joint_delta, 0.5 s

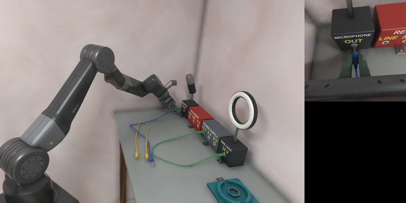R joints 0 55 61 -47 36 71, 826 -148 865, 53 -44 -72, -63 -77 0, 14. Torso joints 325. Base. Camera -183 -654 1373, 77 52 -39, 58 -81 6

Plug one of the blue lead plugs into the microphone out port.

R506516468517509476486 B500500500
